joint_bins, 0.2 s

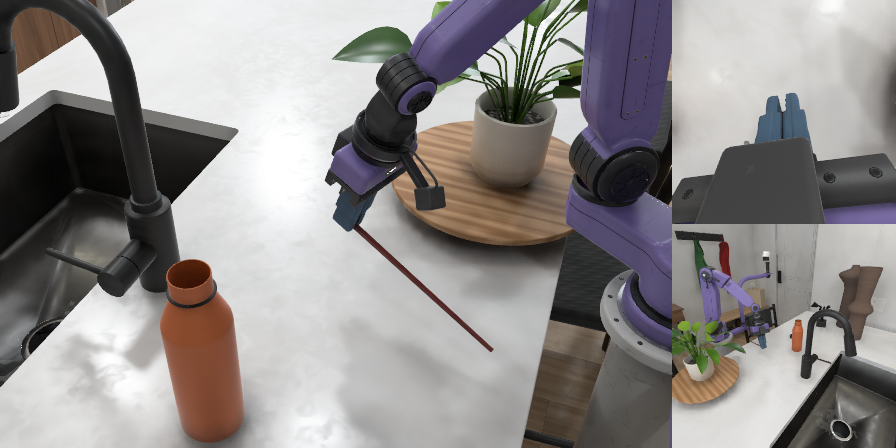R joints 35 -67 3 130 -25 38 71, 395 36 128, 31 -11 -94, -34 -94 0, 6. Camera 156 701 680, 28 -73 -63, -93 -36 0

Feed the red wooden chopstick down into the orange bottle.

108 120 112 120 100 154 166 0
